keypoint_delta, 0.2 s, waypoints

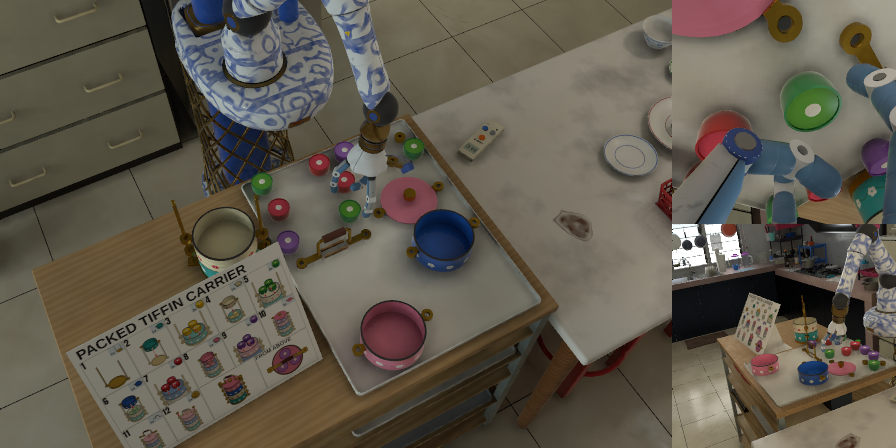R 46 1356 973, -16 97 -16, -68 -22 -69, 78, tips 0 27 103, 48 28 151, -50 29 151. Base. Camera 1419, -1 84 55, 100 1 0

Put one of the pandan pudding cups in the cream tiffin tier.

R500501500496499495505502505t500500496i495497499m505497499
